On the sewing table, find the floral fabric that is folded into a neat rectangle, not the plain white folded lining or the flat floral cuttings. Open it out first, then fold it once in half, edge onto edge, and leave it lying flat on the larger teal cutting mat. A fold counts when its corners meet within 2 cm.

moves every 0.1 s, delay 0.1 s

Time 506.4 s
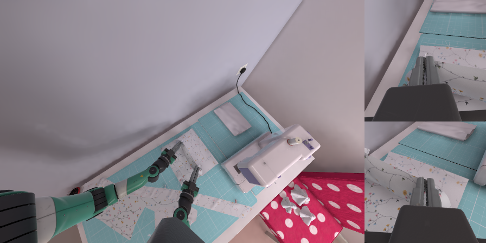C568 R520690256540546579586510451004e510628158 L497690292554549569577503437003e417628226

R474545484493504503500 L473546485489502508500
R475544484492503503500 L474545486489502509500
R477540485493503503500 L476541487489501509500
R481535487493503504500 L480535489490501509500
R485529489493503503500 L483530490491501508500
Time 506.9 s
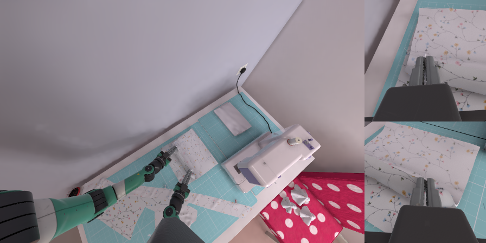C568 R510707250542554573584508446004e506629170 L487707287550563559575502434003e417628225

R488523491493503503500 L487523492492501507500
R491517493494503503500 L490517494494501505500
R494512495495503502500 L494511496496501504500
hold
hold
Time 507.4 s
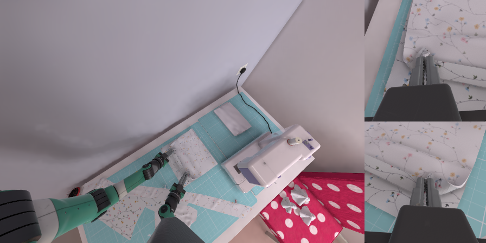C568 R505715247542560568581508442004e500629177 L482715284545572552574502433003e419628225

hold
hold
hold
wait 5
R498501499499499501500 L497501500
R497501498 L496501500
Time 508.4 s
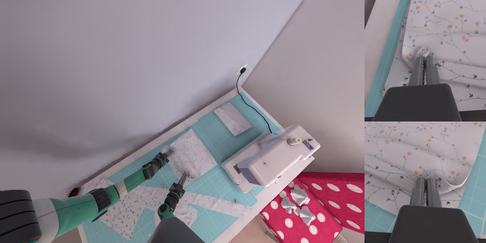C568 R504716246543562566580507441004e499628178 L481716284544574551574502433003e419628225

R494501497499498502500 L493501500499499501500
R492501496499498502500 L492500500
R491501496499498502500 L491500500
R493500496499499502517 L492500500500500501517
R498500496 L492501502500500501500
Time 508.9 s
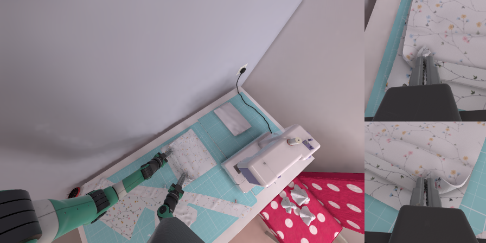C568 R502716245540563567582509443004e500629177 L479716283544575551574502433003e418628224

R504500494499500501537 L491501505499500502537
R507500494500500500500 L491501507
R509500494500500500516 L491500508499500501518
R507500495 L493499506
L495499505
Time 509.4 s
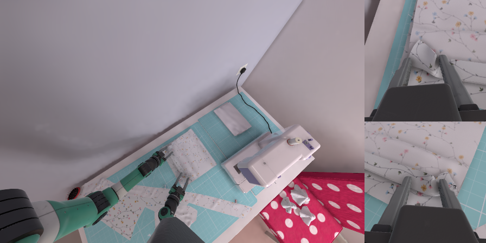C568 R503716243539564566582509443044e502629174 L476717285542576550574502433044e419628222

R503500498
hold
hold
hold
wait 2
R500494500499497502500 L500493500
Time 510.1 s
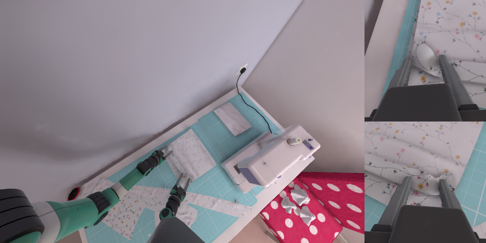C568 R504716243539564566582509443044e504629173 L475716286542576550574503433044e419628222

R500486500498494504500 L500485499499500501500
R498474499498491505500 L499474497498499501500
R494464497498490505500 L497466495
R486457495499489506500 L491459489498499501500
R478455491498489507500 L486456483
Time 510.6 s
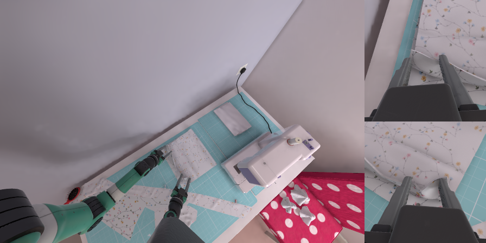C568 R503708242530568567586512450044e511629164 L474708285541577549575502433044e416627218

R472460488499488508500 L481460478
R469467487499489508500 L479468476499499501500
R471477487500490508500 L480477477
R475484489500491507500 L483484480
R480490492500493505500 L486490484
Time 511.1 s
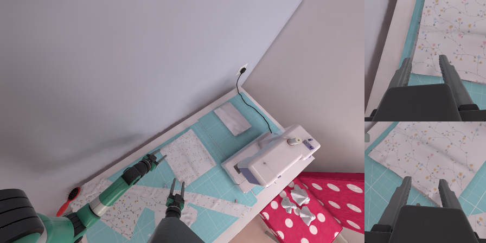C568 R493694237512571569591521463044e521626153 L467694277540579548575502434044e405622207

R485493494500495504500 L490494488499500500500
L494497493
hold
R499500499
hold
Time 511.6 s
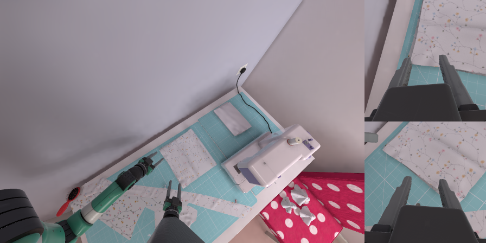C568 R488692236505571570591525468044e524625153 L464692273540579547575501434044e401619203

hold
hold
hold
hold
hold
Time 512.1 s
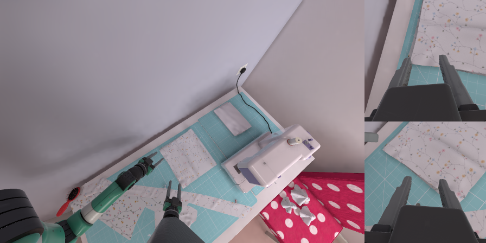C568 R488692235505571570591525468044e524625153 L464692273540579547575501434044e401619203

hold
hold
hold
hold
hold
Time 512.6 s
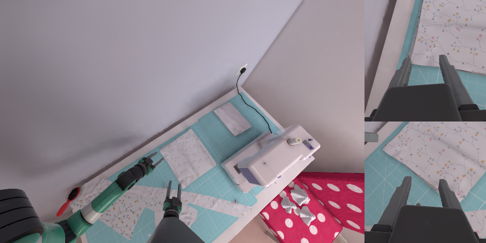C568 R488692235505571570591525468044e524625153 L464692273540579547575501434044e401619203

done
